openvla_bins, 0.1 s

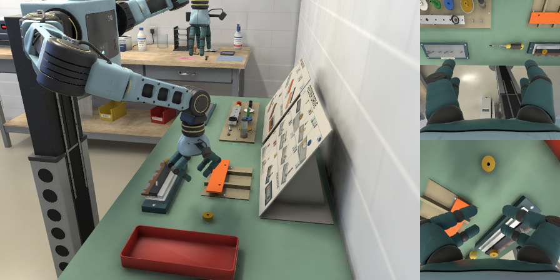R -42 104 957, 0 91 41, -90 18 -41, 34, tips 19 -25 110, 19 25 110, -19 25 110, -19 -25 110. L -34 -325 1252, 0 91 41, -17 41 -90, 112, tips 19 66 131, 19 -66 131, -19 -66 131, -19 66 131. Base. Camera 577, 0 -91 -41

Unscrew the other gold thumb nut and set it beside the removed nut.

123 122 142 128 167 145 78 128 128 128 128 128 128 128 128 128 128 128 128 128 128 128 128 128 128 255 128 128 128 128 128 128 128 128 128 128 128 128 128 128 128
